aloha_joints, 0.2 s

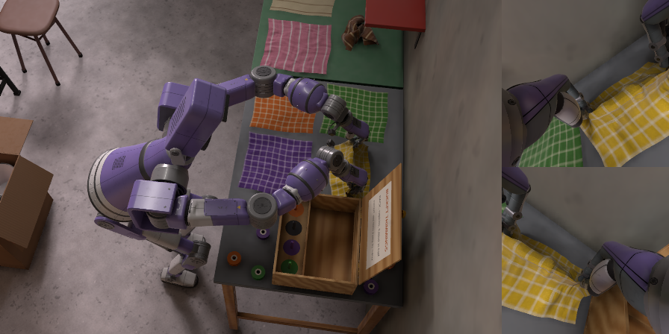R joints 127 -1 -88 53 59 -71 58, 703 71 857, 0 -1 -100, 100 1 0, 0, tips 13 40 122, 21 47 125, 5 49 124, -12 47 122. L joints 115 42 -68 76 59 -70 32, 702 247 855, -1 0 -100, -100 0 1, 0, tips 12 -46 120, 22 -48 125, 4 -51 123, -12 -47 122. Torso joints 267. Base. Camera 480 -864 2583, -8 49 -87, 99 14 -1
[2.011, 0.735, -1.190, 1.318, 1.037, -1.225, 0.561, 0.00, 0.012, -0.046, 0.120, 0.022, -0.048, 0.125, 0.004, -0.051, 0.123, -0.012, -0.047, 0.122, 2.224, -0.017, -1.541, 0.919, 1.032, -1.238, 1.009, 0.00, 0.013, 0.040, 0.122, 0.021, 0.047, 0.125, 0.005, 0.049, 0.124, -0.012, 0.047, 0.122, 0.267, 0.000, 0.000, 0.000]

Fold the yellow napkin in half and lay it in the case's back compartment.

[2.022, 0.733, -1.185, 1.317, 1.041, -1.239, 0.557, 0.00, 0.019, -0.066, 0.110, 0.018, -0.027, 0.114, 0.004, -0.047, 0.120, -0.012, -0.048, 0.122, 2.233, -0.016, -1.534, 0.919, 1.038, -1.248, 1.000, 0.00, 0.019, 0.065, 0.109, 0.018, 0.027, 0.114, 0.005, 0.042, 0.120, -0.012, 0.047, 0.122, 0.267, 0.000, 0.000, 0.000]
